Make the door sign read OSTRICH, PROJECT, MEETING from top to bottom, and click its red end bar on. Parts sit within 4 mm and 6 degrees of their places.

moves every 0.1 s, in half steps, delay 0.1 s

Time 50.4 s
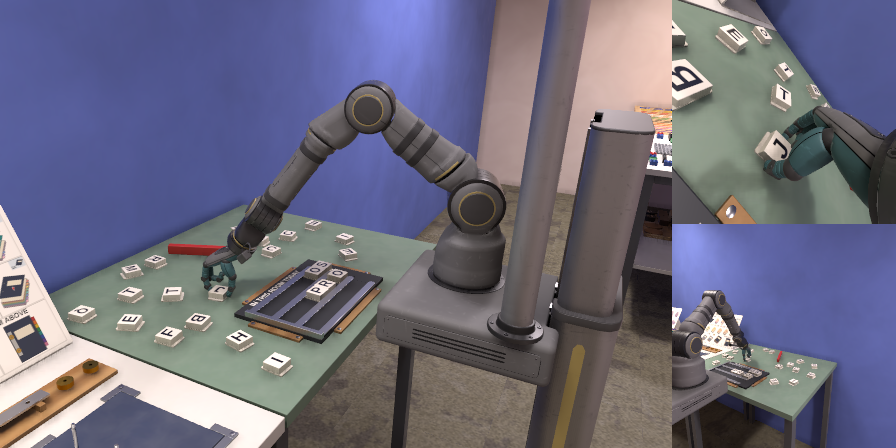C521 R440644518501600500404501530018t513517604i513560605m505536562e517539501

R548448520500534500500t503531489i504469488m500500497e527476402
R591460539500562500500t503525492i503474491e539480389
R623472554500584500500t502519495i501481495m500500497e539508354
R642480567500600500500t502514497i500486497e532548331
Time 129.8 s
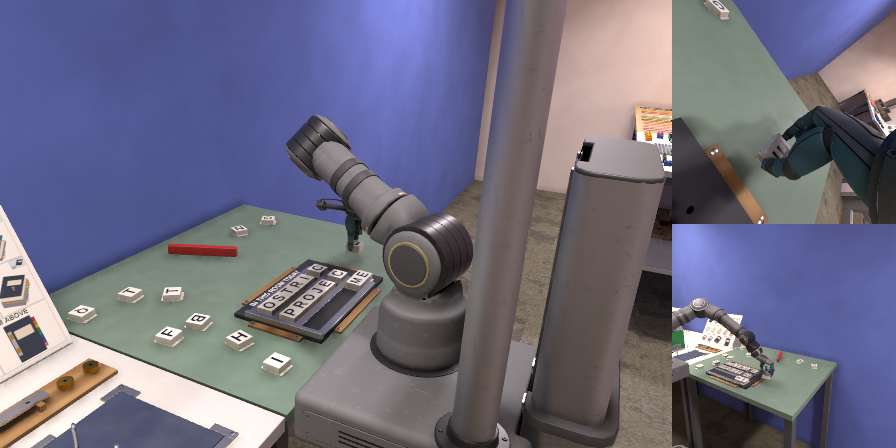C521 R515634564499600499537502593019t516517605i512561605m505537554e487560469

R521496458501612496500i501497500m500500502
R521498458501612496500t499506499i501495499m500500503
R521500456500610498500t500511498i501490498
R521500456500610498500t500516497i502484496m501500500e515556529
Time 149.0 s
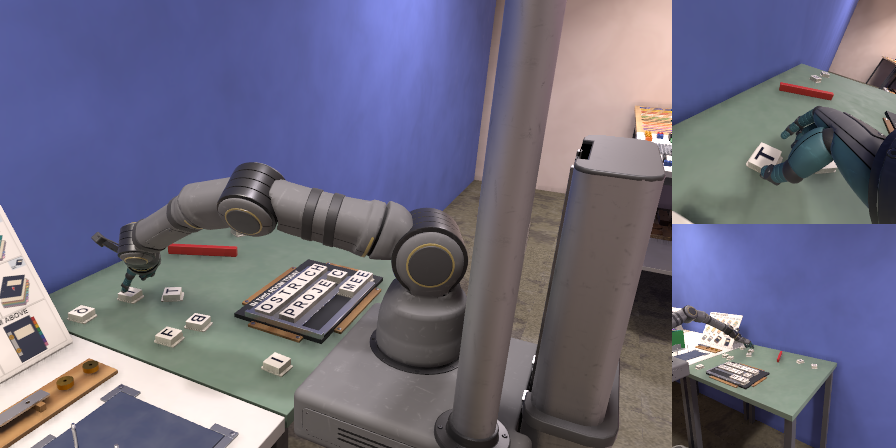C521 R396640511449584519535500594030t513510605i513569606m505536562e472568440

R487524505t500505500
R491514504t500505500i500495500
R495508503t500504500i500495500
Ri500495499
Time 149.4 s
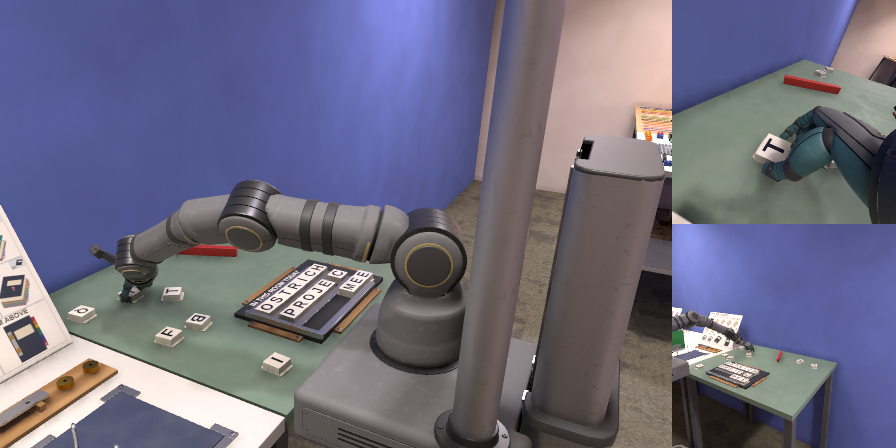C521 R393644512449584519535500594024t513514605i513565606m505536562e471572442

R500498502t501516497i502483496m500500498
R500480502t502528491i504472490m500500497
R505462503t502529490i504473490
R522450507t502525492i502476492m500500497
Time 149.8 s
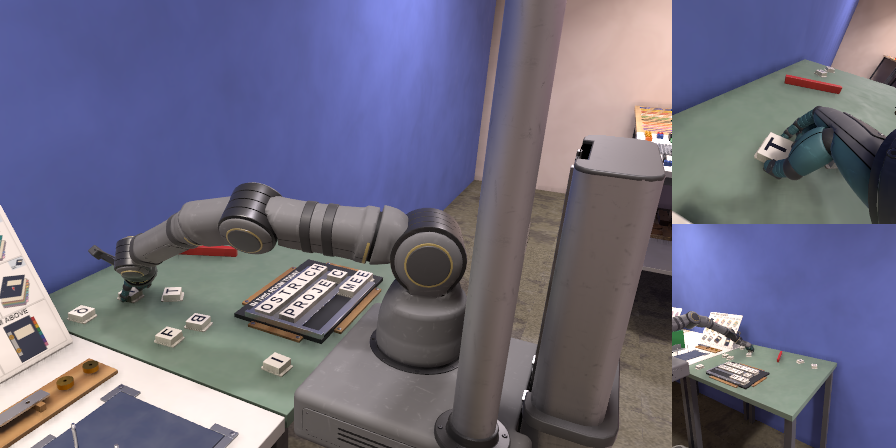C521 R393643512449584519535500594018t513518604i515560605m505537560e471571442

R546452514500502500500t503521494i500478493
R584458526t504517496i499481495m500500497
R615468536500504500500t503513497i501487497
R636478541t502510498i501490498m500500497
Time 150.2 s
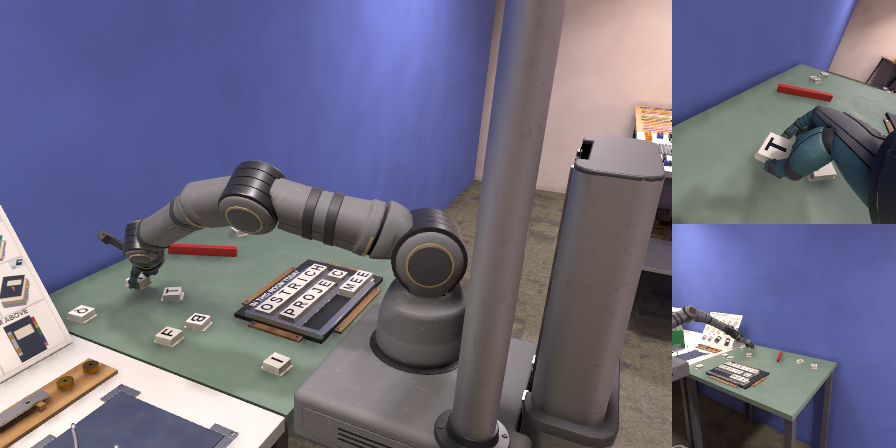C521 R402636515449584520535500593018t513518604i513561605m505537557e474558438

R643490544500504500500t500507499i501492499
R645496543500504498500t500505499i501494499
R645500543500506498500t499504499i500496499m500501500
R645500543t499504499i500497499m500500501
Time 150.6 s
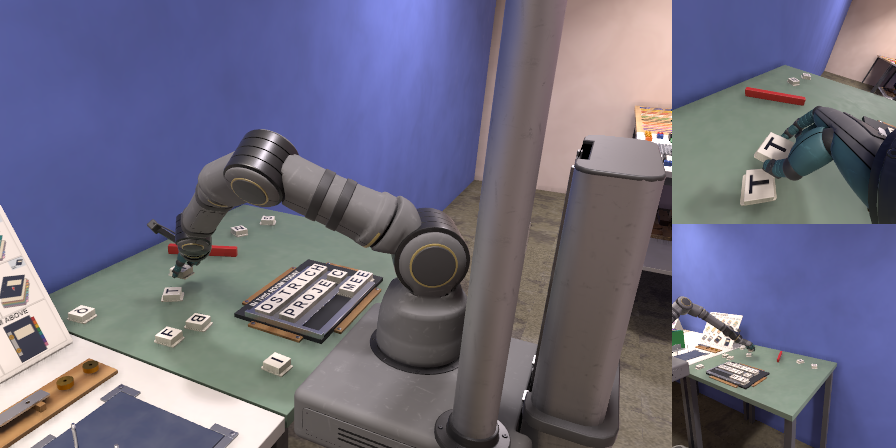C521 R422634521449583520537500593019t514517605i513561605m505537554e476551435

R645500545t500506499i501495499m500500502
R643500544498504500500t500510498i501490498
R643500544t501516497i502484497m500501500e506494519
R643500544500506498500t502522494i503479494m500501498e504500526
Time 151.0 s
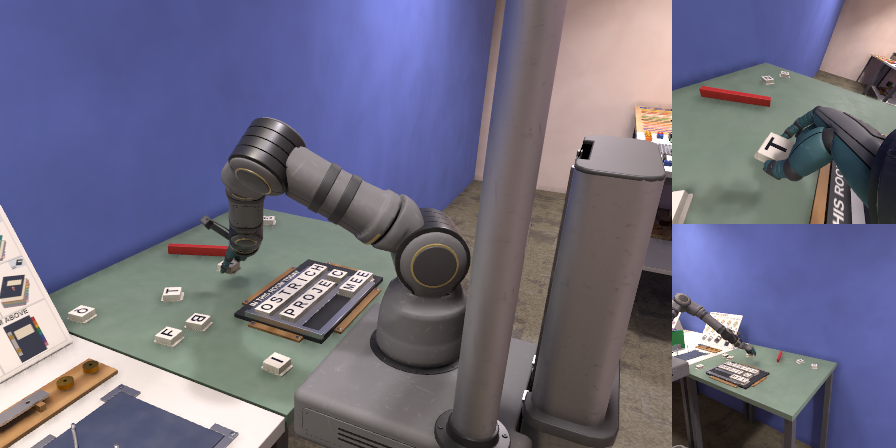C521 R450634530450584521539500592019t513517604i513561605m505537556e479547436

R643500544t502521495i503480495e501506533
R643500544500506498500t501517496i502483496m500500498e504506546
R643500546t501515497i501485497
R640500549500504500500t501512498i501489498m500500499
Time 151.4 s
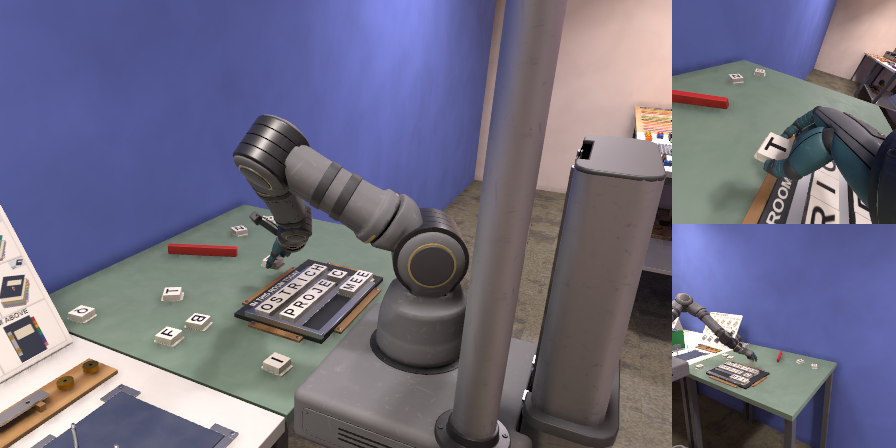C521 R474634537451584523542500591019t513517604i513560605m505538554e479548443

R640500550500504500500t501509498i501492498e519514578
R640504549500504500500t501506499i501493499e523520583
R638508541500504500500t500505499i500495499m500500501e527524582
R613512530t500504499m500499502e524526570
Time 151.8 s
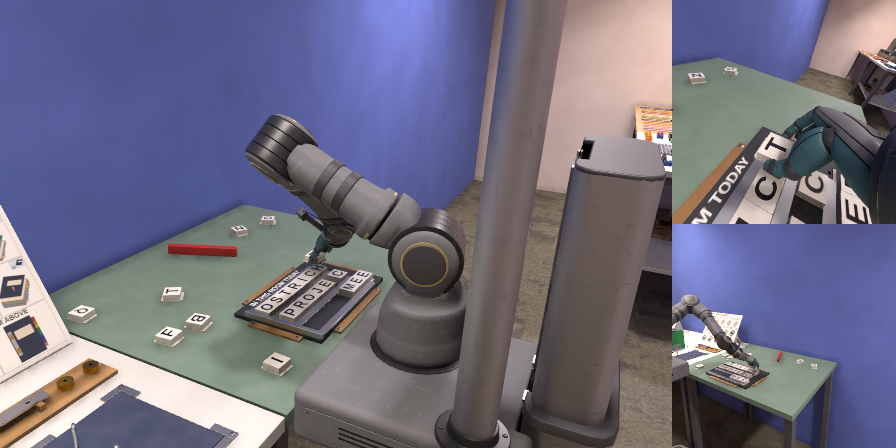C521 R498634546451584524544500590020t513517604i513561606m505538553e483550456

R582518518500502500500m500499503
R545514508t501506499
Rt500510499i501492499
Rt501513498i502488498m500501499
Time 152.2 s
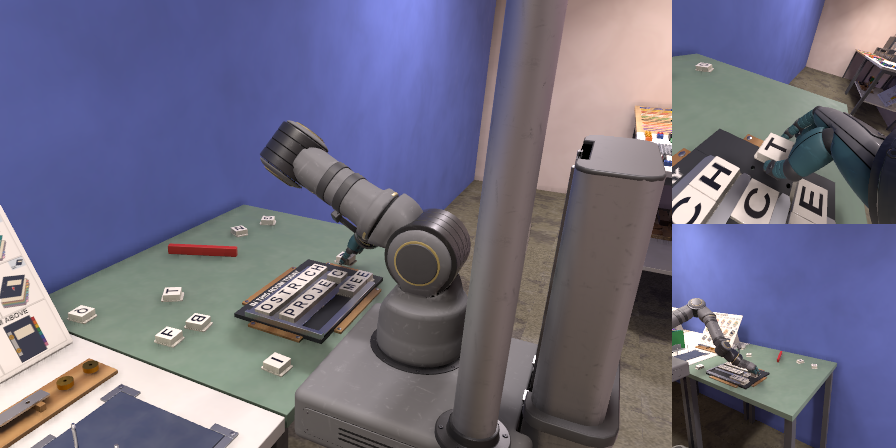C521 R512637549451584524545500590020t513516604i512561605m505537556e485554463

Rm500500498
Rt500510498i501489498
Rt500507499i500492498m500501498
Rt500505499i500494499m500501499
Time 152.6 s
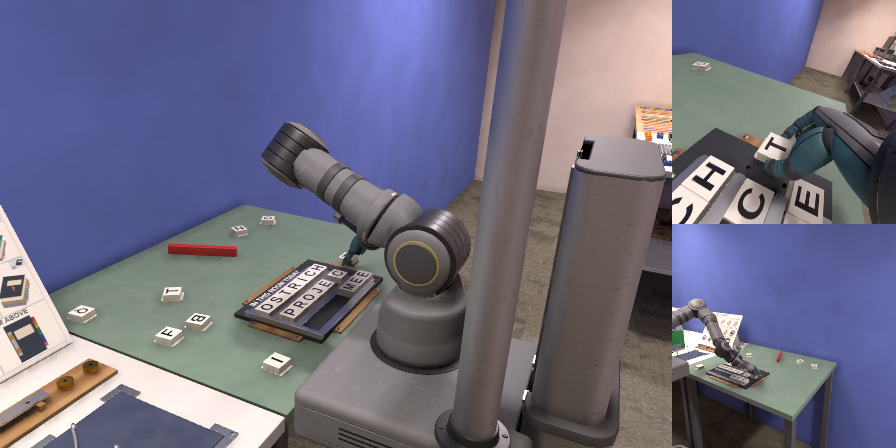C521 R512637549451584524545500589019t513517604i512561606m505537554e485554463

Rt500504499i501495499m500500501
R498500500t500503500i501496500m500499503
Rm500499503
Rt500508499i501493499
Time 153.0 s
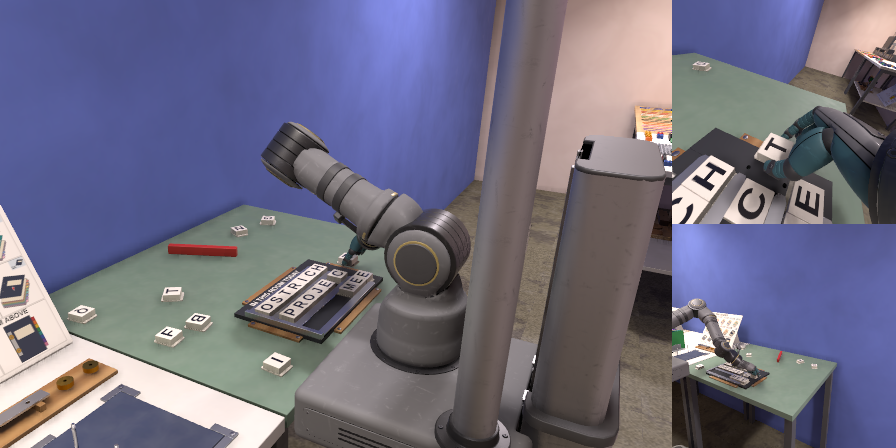C521 R512637549451584524545500589020t513516604i512561606m505537555e485554463

Rt501507499i501494499
Rt500505499i500495499
Rt500504499i500496499
R500506500t500503499i500497499m500500501
R500520500t500503500i501498500m500500502
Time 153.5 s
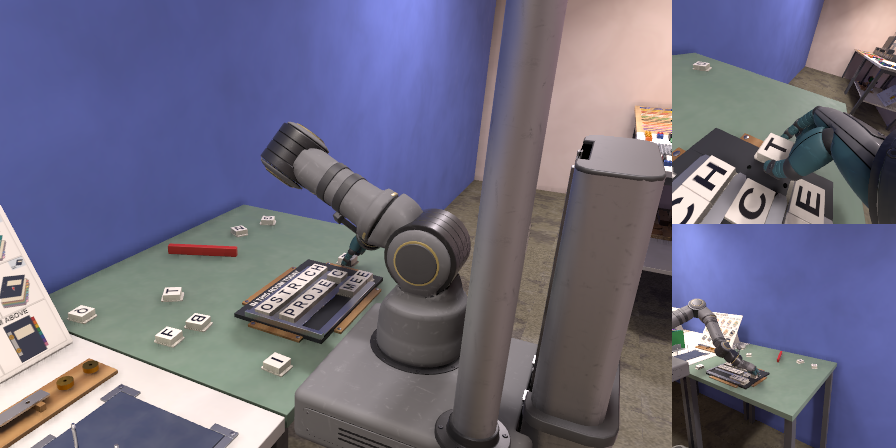C521 R511637549451584524545500589020t513516604i512561605m505537557e485554463

R500530500t500502500i500499500m500500501
R498530498t500501500i500499500m500500499
R497520495t500499500i499500500
R493510489t500498500i500501500
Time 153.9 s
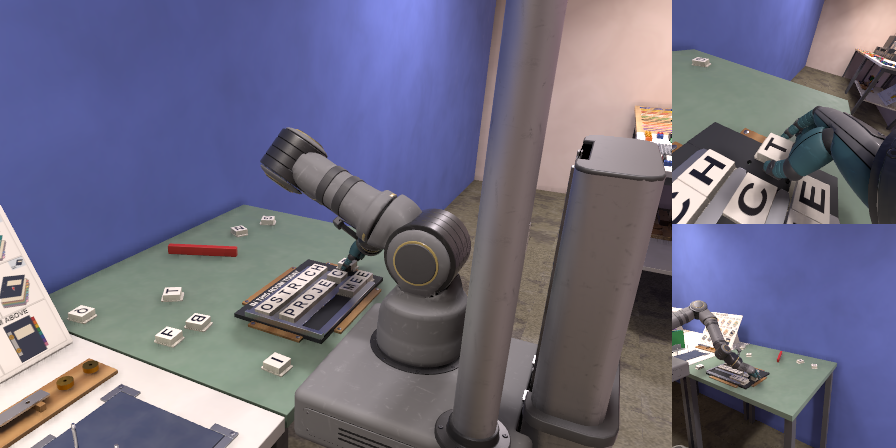C521 R511641549451584524545500590021t513516605i512562606m505537557e484557465

R492502481t500497500i500502500
R489498478t500497500i500503500e487498478
R486498474t500496500i500505500m500500502e484498475
R486498474t500498500m500500504
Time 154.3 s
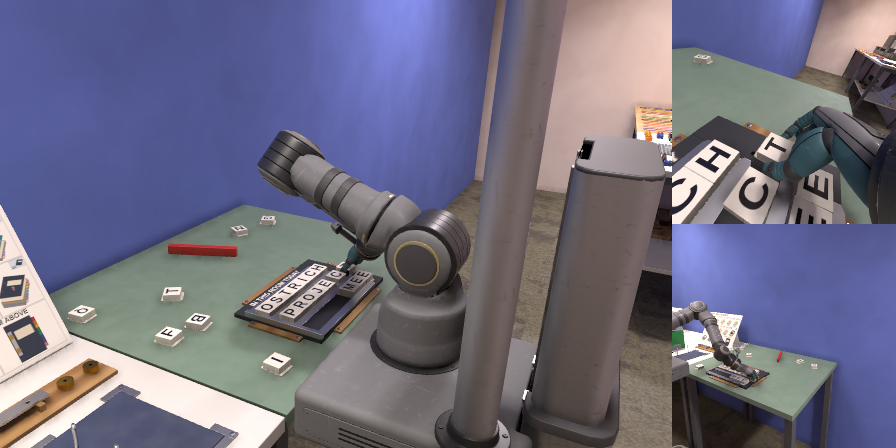C521 R510642546451584524545500590024t513513605i512564606m505537557e483557463

R487498478495500503500i501502500m500500504
R493496485485500507500m500500503
R497492495469500515500m500500502
R500488502454500523500e575432549
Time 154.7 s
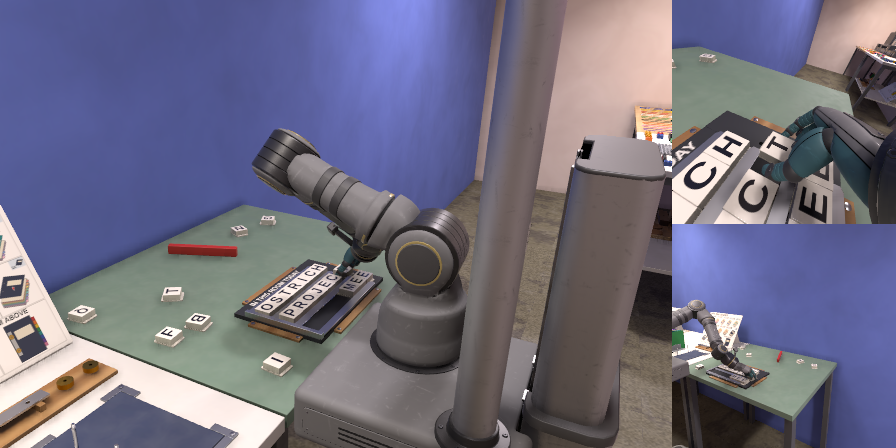C521 R508642542449584521545505589028t513512605i513568606m505536561e485552462

R500486500454500523500
R495490487469500515500
R488494474
R485498471
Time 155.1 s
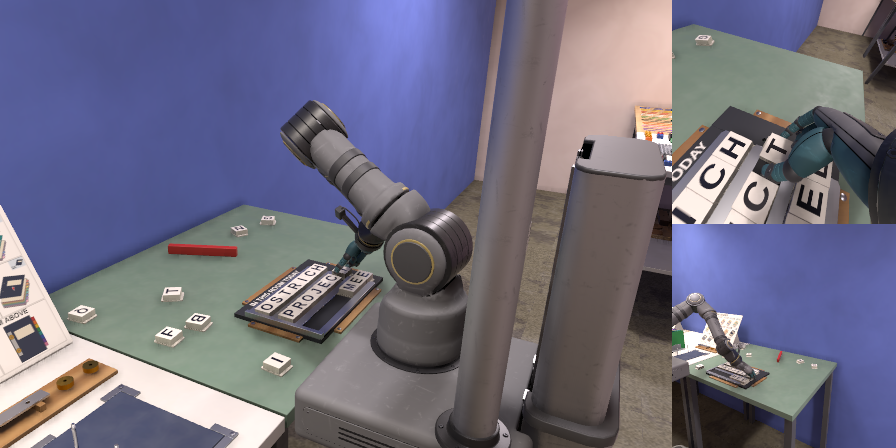C521 R507640541440580502543530585028t513511605i513568606m505536562e493544466

R488500476
hold
R497500495
hold
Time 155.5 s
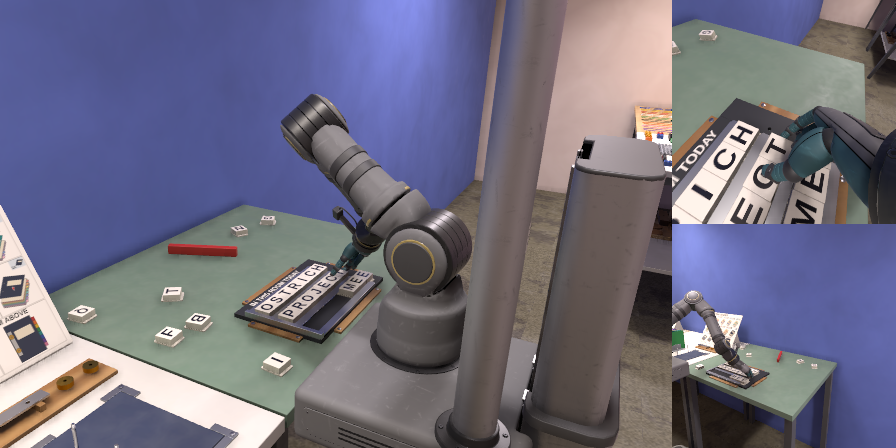C521 R506640537440580501543531585028t513511605i513568606m505536562e493543464

hold
R500482500t500498500i500501500
R500464500
R500438500e518458471
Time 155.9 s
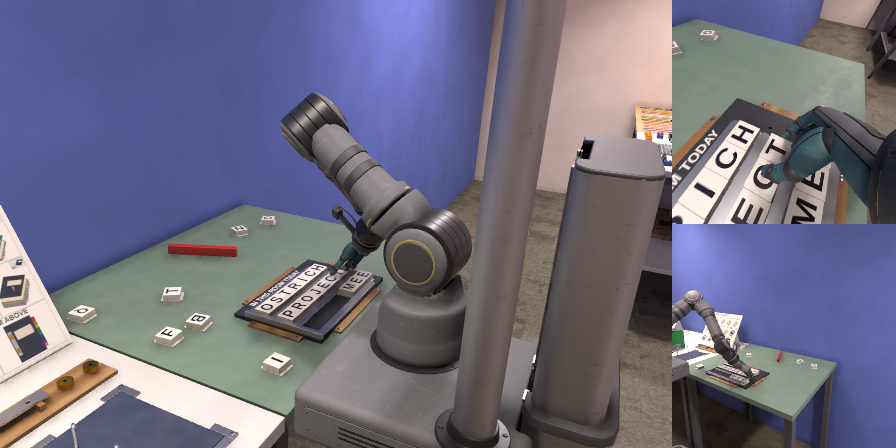C521 R505638537440580501543531585029t513511605i513568606m505536562e493542464

R500428500e521454465
R500442500
hold
hold
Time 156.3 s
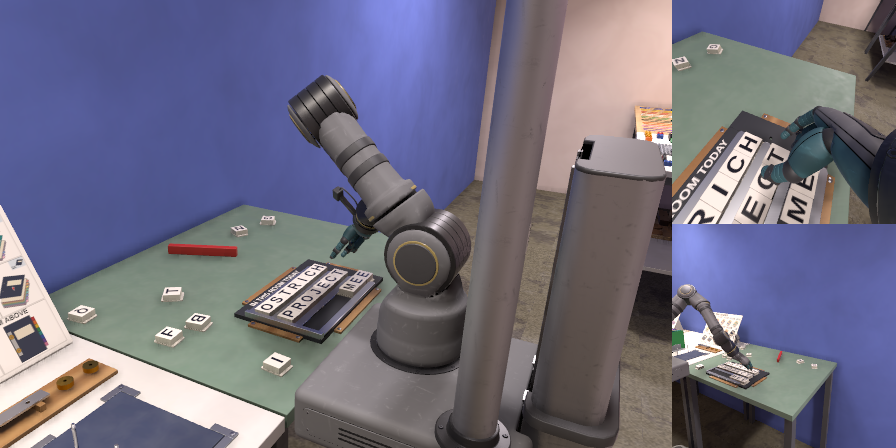C521 R505628537440580501543531585030t513510605i513569606m505536562e496535458

hold
hold
R497498505502498500500
R482496520509494494500
R455490547523484483500e487508497
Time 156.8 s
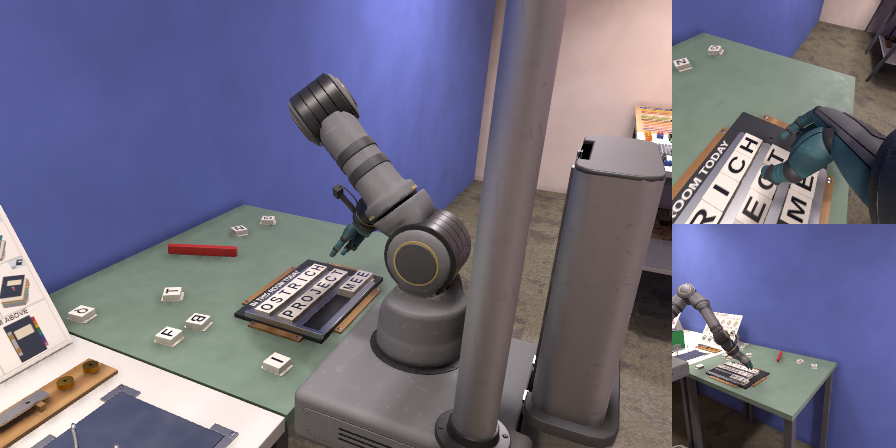C521 R505627538440580502542530586030t513510605i513569606m505536562e496535458

R414482575537476471500e477514491
R367470591550468460500e470520486
R321464589555466453500e461528480
R283464565554466449500e455534473
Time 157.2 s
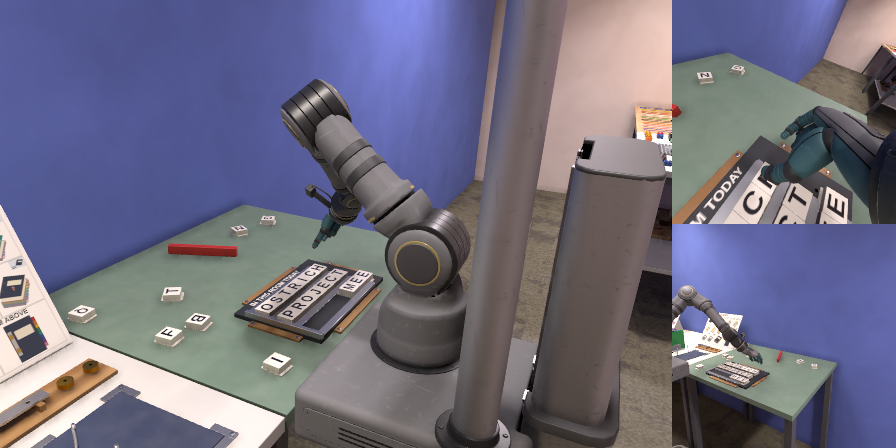C521 R491624550453588512532505595030t513510605i513569606m505536562e493537457

R257472522542470450500e452538468
R246488465526472451500e449542462
R252506408504474454500e449544456
R274524360485472458500e453544455
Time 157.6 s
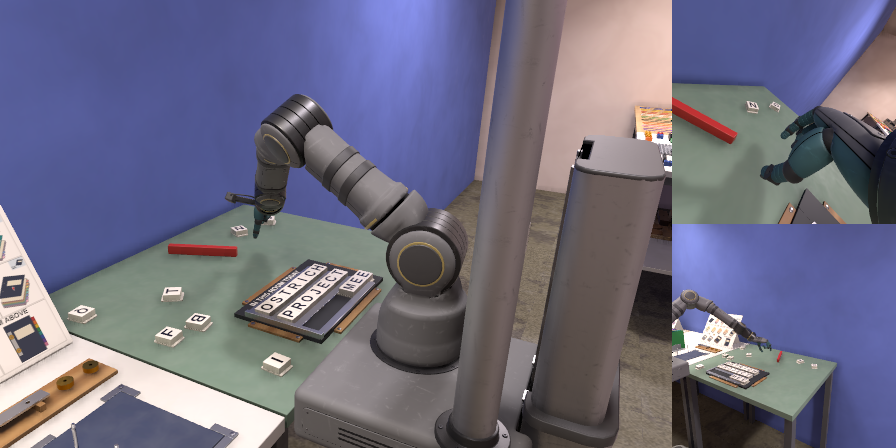C521 R452620553477594526511476596030t513510605i513569606m505536562e487542453

R306534330471470461500e462538459
R346534325464470467500e474528465
R388528347466472475500e480520476
R431516393474480483500e490512484
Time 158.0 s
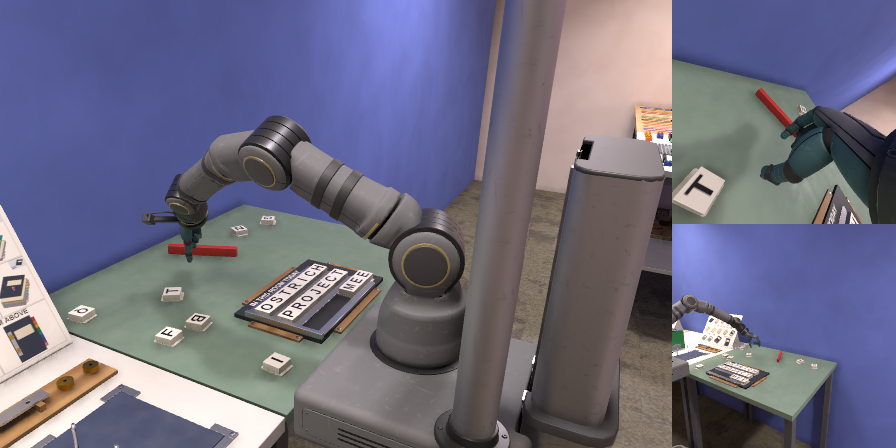C521 R420626525495599509491490599030t513510605i513569606m505536562e480549446

R467508444
R489502480493496497500
hold
R500498502
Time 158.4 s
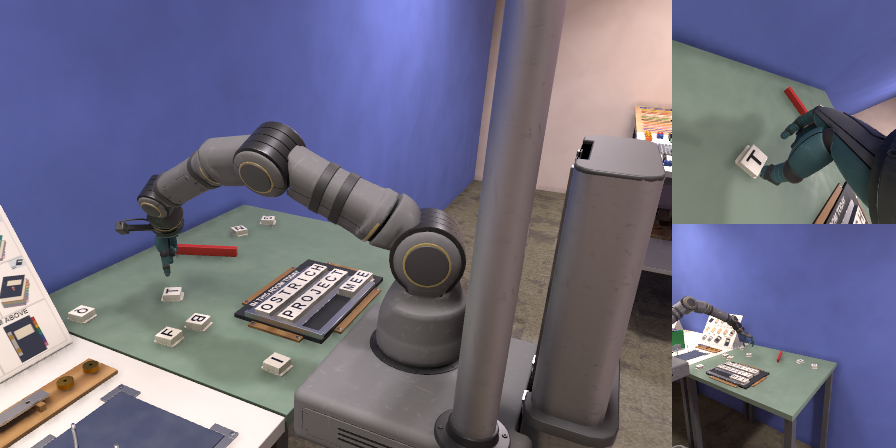C521 R414628514500600500484500599030t513510605i513569606m505536562e478550444

hold
R500500502
R503520503
R505542505
R507562505500498502500
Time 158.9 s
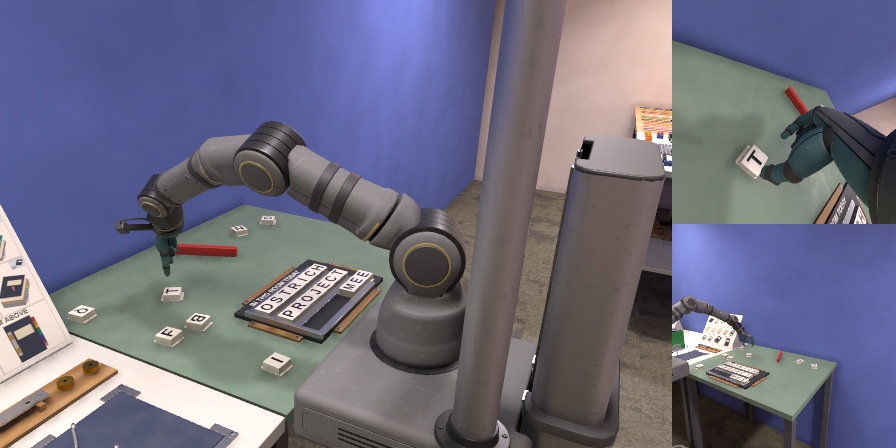C521 R414629514500600500484500599030t513510605i513569606m505536562e478552444

R505566503
R504558501
R502546502t500503500i500498500
R500534502t500505500i500495500
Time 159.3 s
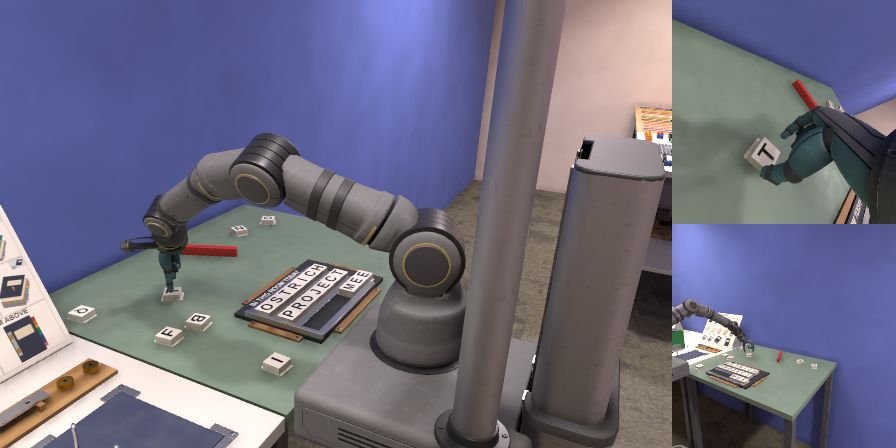C521 R415640514500600500483500599030t513510605i513569606m505536562e476557445

R500524500t500505500
R500516500t500505500i500495500
Rt500504500i500496500
Ri500495499
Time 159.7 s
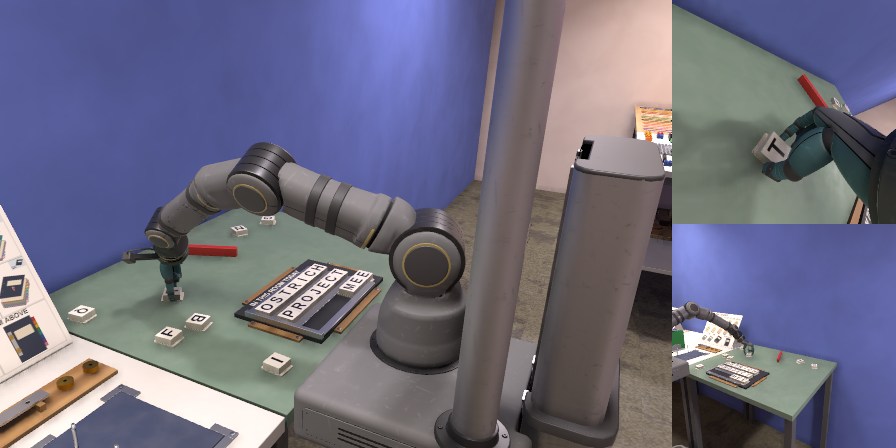C521 R415644514499600500483500599022t513515605i513563606m505536562e475559445

Rt501516496i502482495m500500499
R500484502t503528491i504472490m500500497
R502464502t503528491
R520452508500504500500t502525493i502475492m500500497
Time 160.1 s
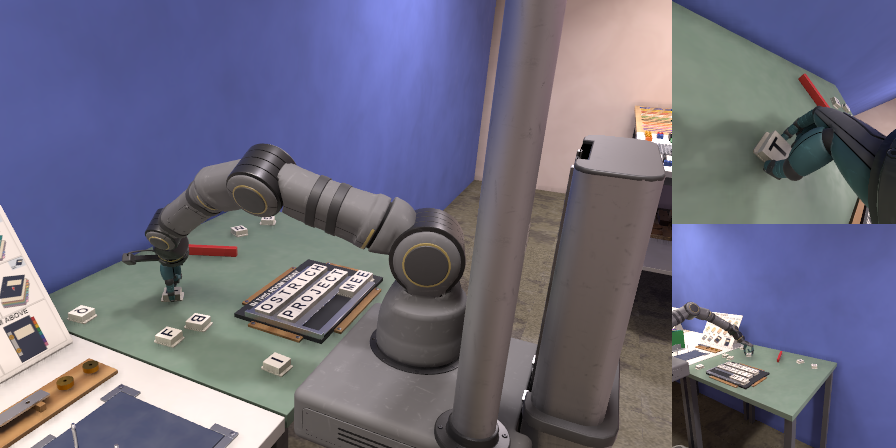C521 R415644514499600500483500599018t513517604i514560605m505536561e475559445

R546452514500508500500t503522493i499477492m500500497
R586458526500514498500t504520495i499479494
R619464535500518498500t503515497i500484496m500500497
R641476542500522500500t502511498i500489498
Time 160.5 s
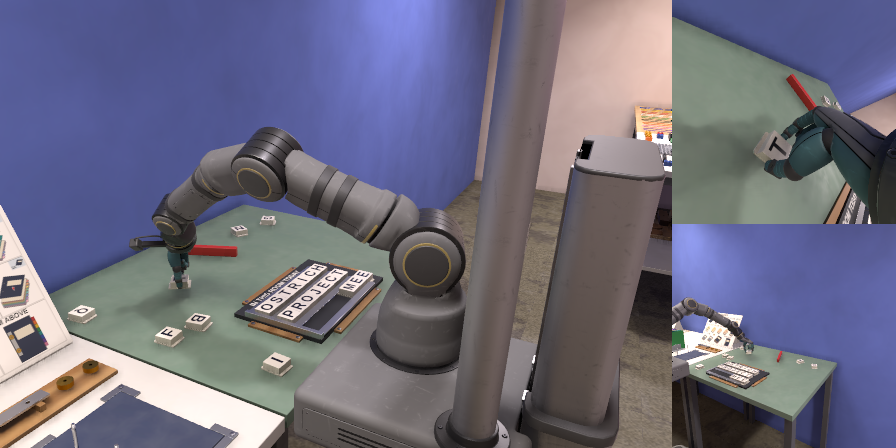C521 R421636516499600500487500599018t513517604i514560605m505537557e478551444

R648488547500524500500t501508498i500492498m500500498
R650496546500526500500t501506499i501494499m500501498
R650500546500526498500t500504499i500495499m500501499
R650500546500524498500t500505499m500500501
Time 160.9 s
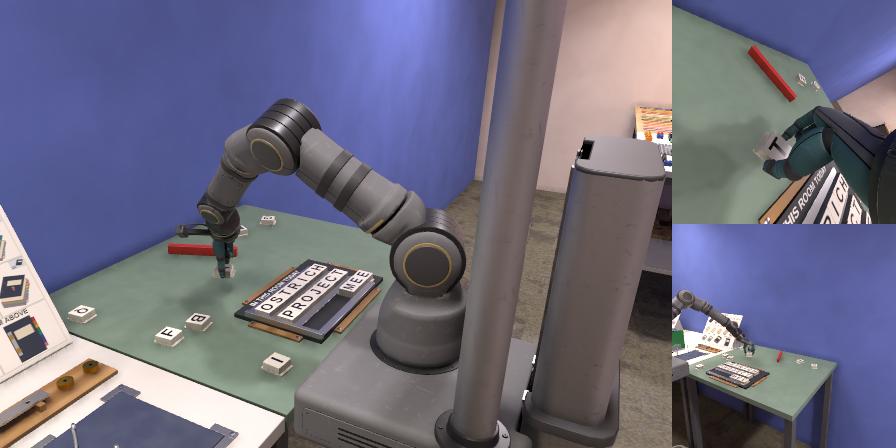C521 R448633525499600500502500600020t514516604i513561605m505537554e485540444

R648500547500524498500t500508499i501492499m500500501
R648500547500524500500t500511498i501490498m500500499
R649500544500526500500t501513498i502488498
R649498544500524500500t500511498i501489498
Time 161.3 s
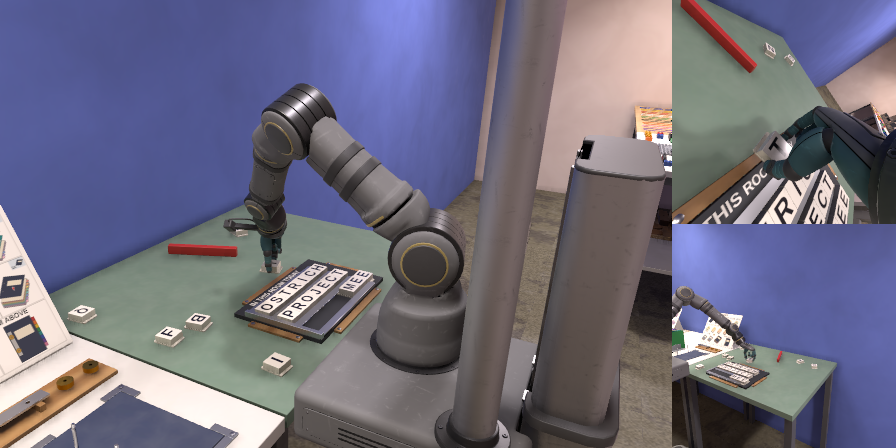C521 R473633533499600500516500599020t513516604i512560605m505537554e490536449

R649498544500524498500t500509498i501490498
R648498547500524498500t500507499i501492498
R647500545500524498500t500505499i501494499
R647504545500524500500t500504499i501496499m500500501
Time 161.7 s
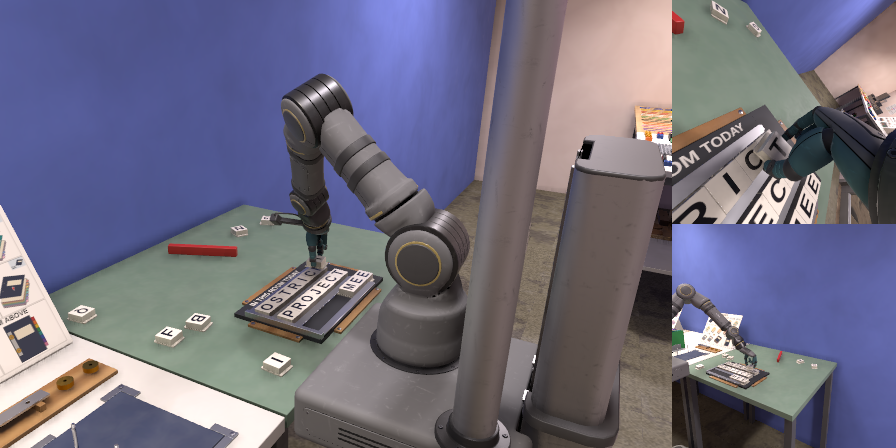C521 R499633541500600500530500595020t513516604i512560605m505537553e497534458

R645508543500524500500t500507499i501494499m500500502
R619514537500520500500t500511498i501491498m500500501
R588518527500514500500t500516497i502486497
R549514516500508500500t501517497i502484496m500500499
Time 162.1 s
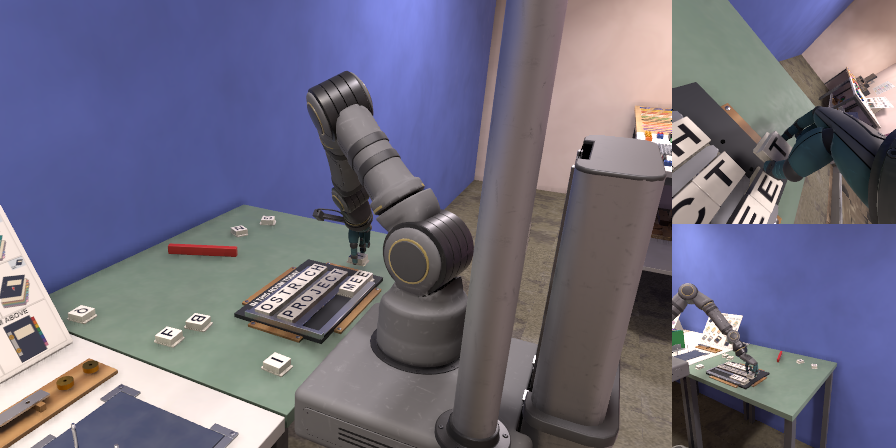C521 R522635548500600500542500591020t513516604i512560605m505537555e505535467

Rt501516497
Rt501513498i502486497m500501498
Rt501511498i502488498
Rt500509498i501491498
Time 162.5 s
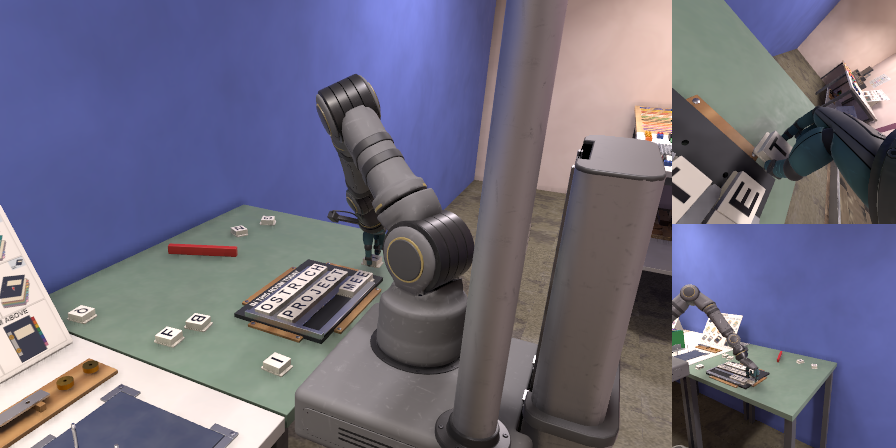C521 R526636549499600500544500590019t513517604i512560605m505538553e506535469

Rt500506499i500494499
R500512498t500504499i500495499m500499502
R499526496500500498500i501496499m500499503
R493532487i501495499m500499503
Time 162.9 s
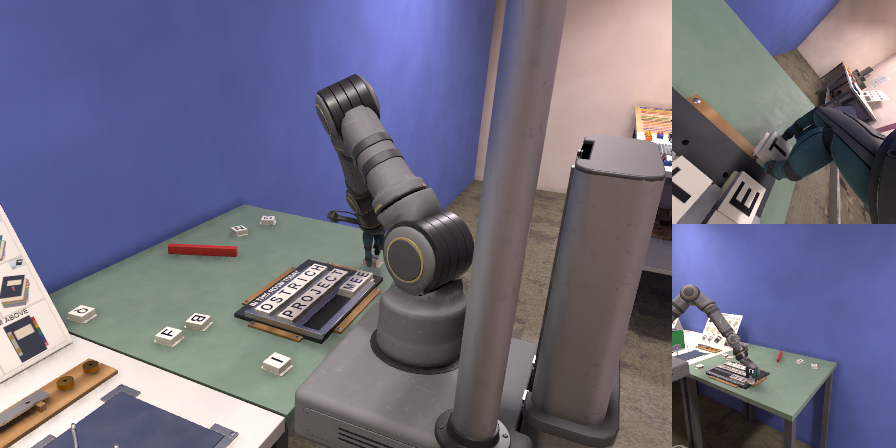C521 R526637549500600500544500590021t512516604i512561605m505538553e505536469

R487526480t501506499
R483516471t500502500i500498500m500500499
R484508467t500499500i499500500
R485504471t500498500i500501500
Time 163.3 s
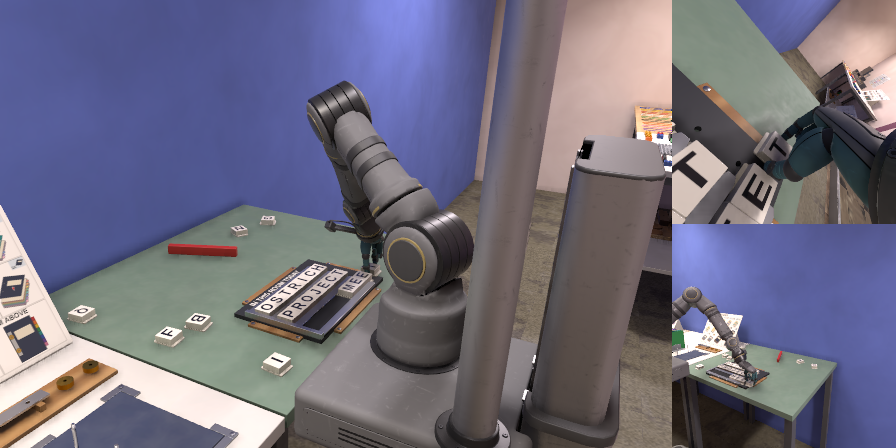C521 R524641545500600500544500590021t512516604i513561605m505537555e501538467

R488500476t500498500i500502500
R486500472t500497500i500503500
R482498465t500495500i500506500
R478498458t500495500i500506500m500500504
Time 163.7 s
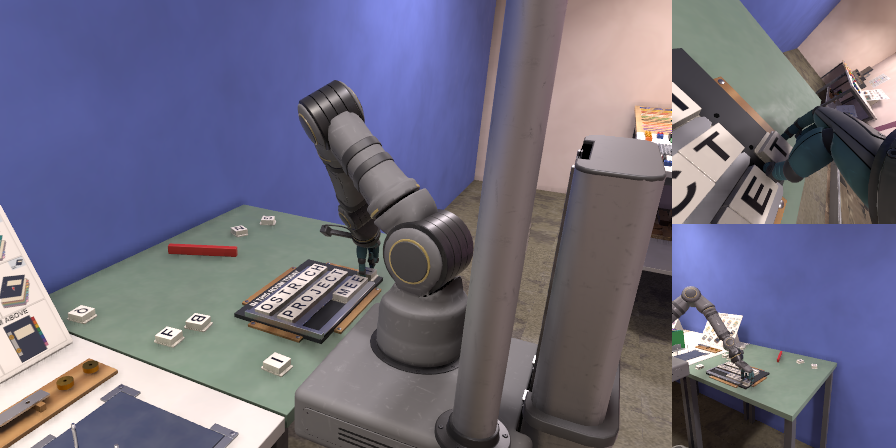C521 R522642541500600500544500590025t512513604i512564605m505537554e498537464

R476498456m500500505
R476500456m500499506
R478500458m500500504
R485500469m500500503
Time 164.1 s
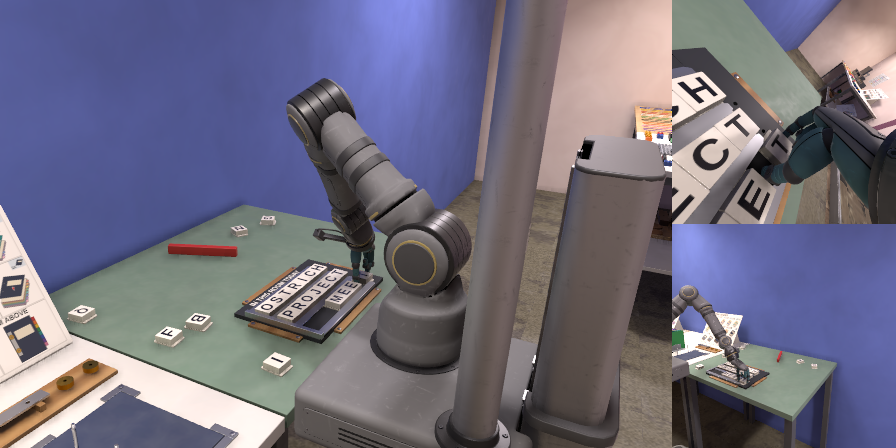C521 R518641534500600500544500590031t512509604i512569605m505537559e495536459

R492500483
R497500495
hold
Rt500501500
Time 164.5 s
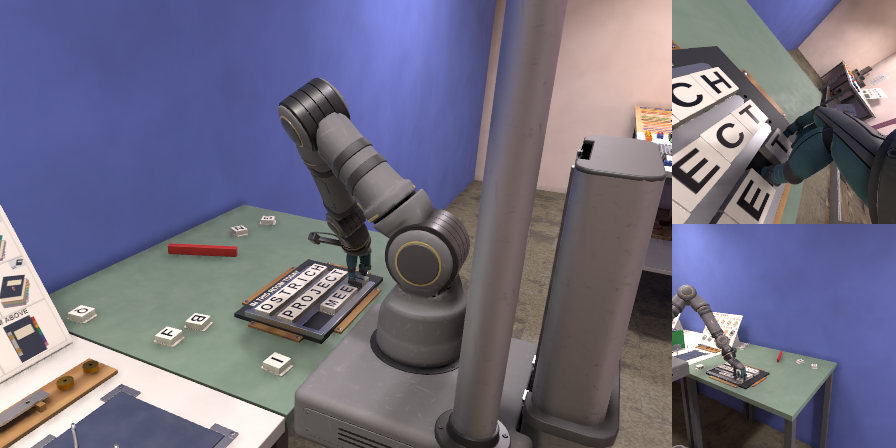C521 R516642530500600500544500590031t512509604i512569605m505537562e493536455

R500498500
R500482500
R498464498
R481456490500500498500
R457460475497500495500
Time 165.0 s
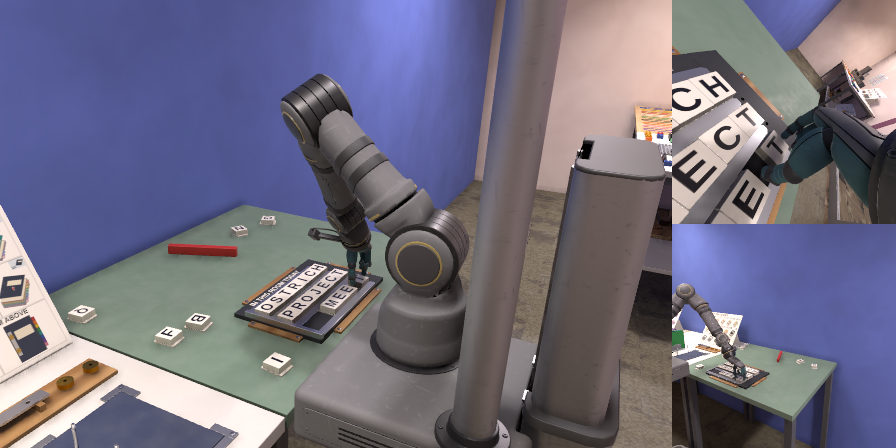C521 R516637529500600500544500590031t512510604i512569605m505537562e494533452

R425476449495502489500
R401488424493502485500e456512405
R390498402492504483500e460516394
R391500389490504484500e474512395
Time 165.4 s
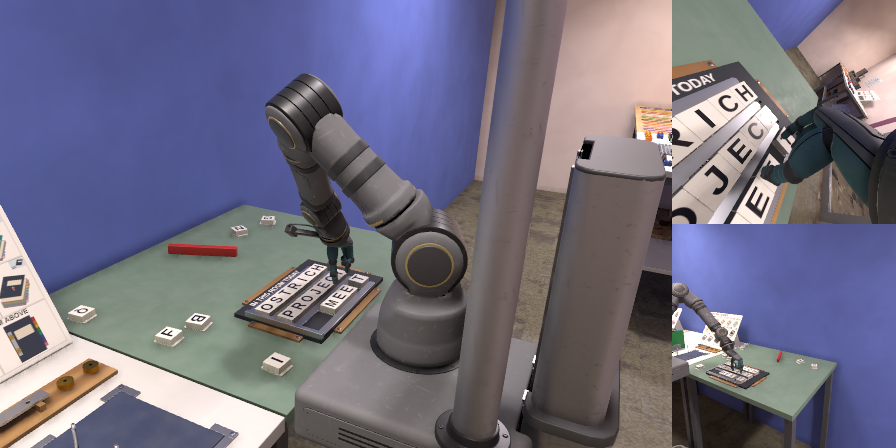C521 R502634518507600497545500589031t512510604i512569605m505537562e488534438

R401500381493504485500e487510396
R410500373491504486500
R422500364491502486500
R434502359491502486500
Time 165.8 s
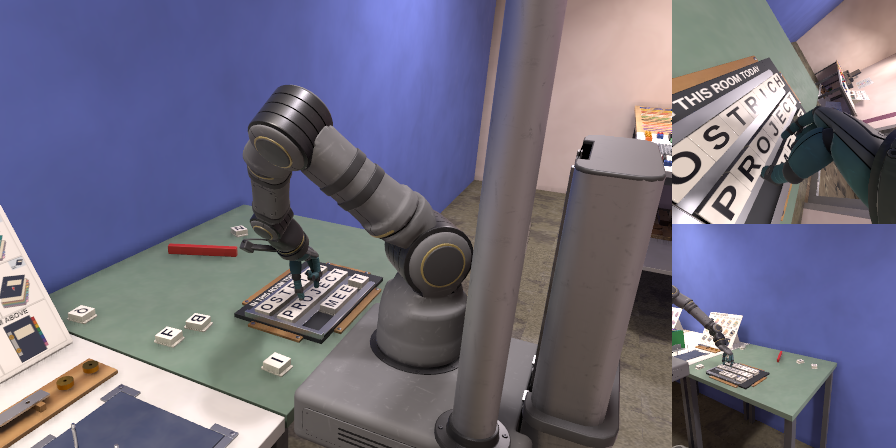C521 R486634497516598492547499588031t512510604i512569605m505537562e487535420

R446502352491502486500
R456504350491504486500
R470510347491504486500
R481518351491504486500
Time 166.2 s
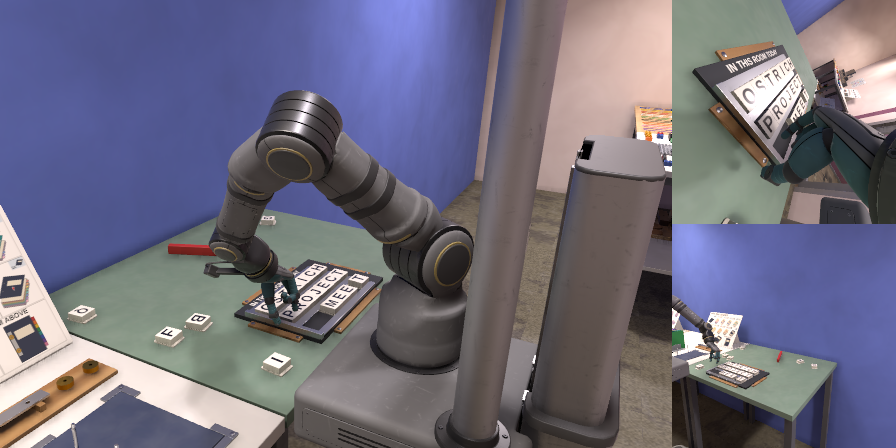C521 R479634475523597488548499588031t512510604i512569605m505537562e491535410

R492526375491504488500
R498530408492504490500
R501524449
hold
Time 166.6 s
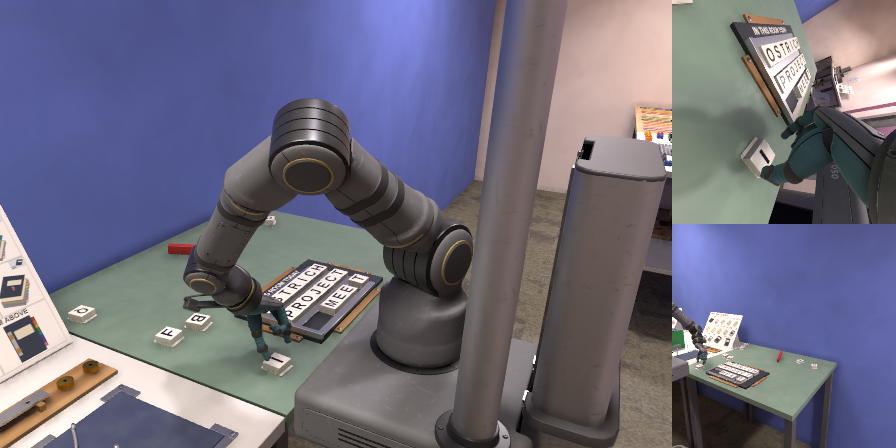C521 R478638454529594484550499587031t512510604i512569605m505537562e494536402

hold
R500502502
hold
hold
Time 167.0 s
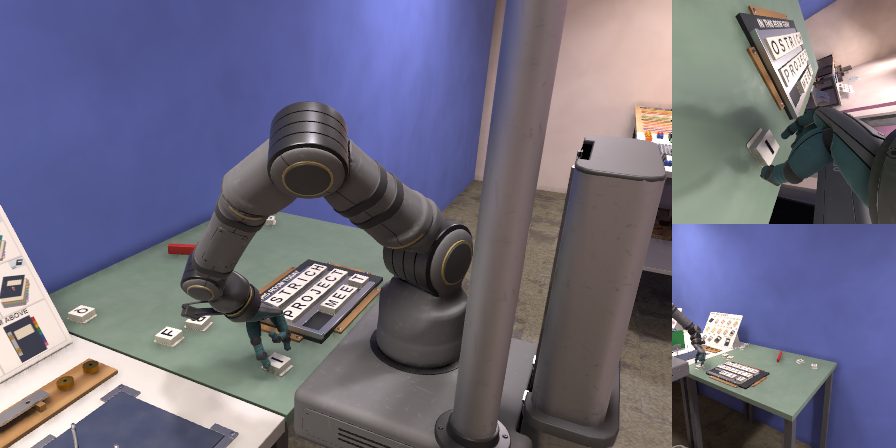C521 R478640452530594483550500587031t512510604i512569605m505537562e493537401

R499500506
R500500508498498500500
R502510510
R501522506t500502500i500498500
